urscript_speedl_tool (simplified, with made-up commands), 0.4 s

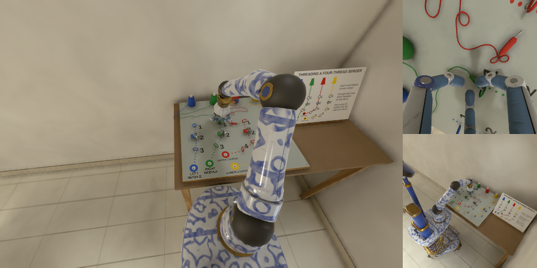R 111 624 615, 0 97 24, -2 24 -97, 22, tips 0 -19 132, 16 9 132, -16 9 133. Base. Head -7 51. Camera 1430, 0 78 62, 100 0 0

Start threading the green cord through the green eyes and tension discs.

speedl(in_tool([0.006, -0.009, -0.001, 0.04, 0.11, 0.40]), a=5)
rq_move(216)
set_thumb([0.000, 0.000, 0.000])
set_index([0.000, 0.000, 0.000])
set_middle([0.000, 0.000, 0.000])
set_base([0.000, 0.000, 0.000])
set_head([0.00, 0.00])
